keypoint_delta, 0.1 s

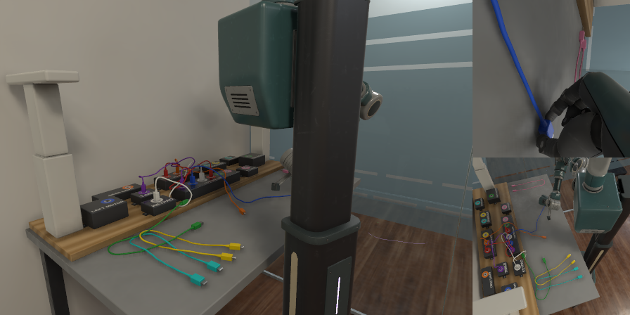R 277 388 1050, 66 73 18, -26 0 96, 8, tips 15 30 124, 15 63 125, 6 43 74, -10 41 66, -22 39 59. Base. Camera 402, 0 23 97, 100 1 0

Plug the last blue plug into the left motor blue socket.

R500501500498499508503499492t500506500i500495500m500500500r500500500l500500500 B500500500
